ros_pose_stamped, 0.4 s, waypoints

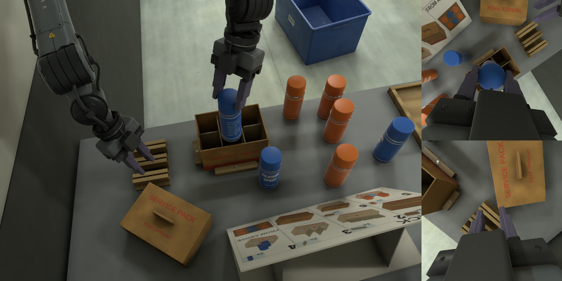R 649 -308 145, 21 27 -94, 78 -62 0, 30. L 595 -78 268, 26 -27 -93, -71 -71 1, 50. Base. Camera 1050 -126 819, -54 -1 -84, 14 98 -10
right_pose: {position: {x: 0.6490, y: -0.3080, z: 0.1451}, orientation: {x: -0.887, y: -0.429, z: -0.156, w: 0.077}}
right_gripper: {position: 0.0302}
left_pose: {position: {x: 0.5946, y: -0.0782, z: 0.2683}, orientation: {x: 0.906, y: -0.376, z: 0.177, w: 0.077}}
left_gripper: {position: 0.0501}
base: {forward: 0.0000, left: 0.0000, turn_left: 0.000}

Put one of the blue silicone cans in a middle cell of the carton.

right_pose: {position: {x: 0.6492, y: -0.3079, z: 0.1452}, orientation: {x: -0.887, y: -0.429, z: -0.156, w: 0.077}}
left_pose: {position: {x: 0.5945, y: -0.0783, z: 0.2098}, orientation: {x: 0.906, y: -0.377, z: 0.179, w: 0.071}}
left_gripper: {position: 0.0404}
base: {forward: -0.0001, left: 0.0000, turn_left: 0.000}
